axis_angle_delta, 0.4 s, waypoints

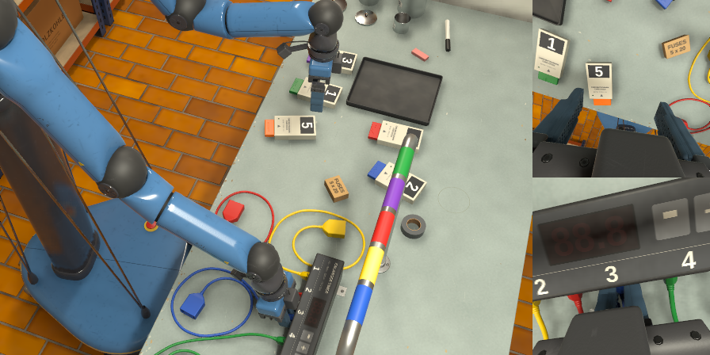R 595 -331 26, 25 -5 -97, -19 -98 0, 12. L 594 166 222, 0 0 -100, 0 -100 0, 94. Camera 665 -953 1427, -10 57 -81, 99 17 -1

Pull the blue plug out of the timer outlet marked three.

right position: -0.8 0.2 -0.2; gripper: 0.0
left position: 0.0 0.0 0.0
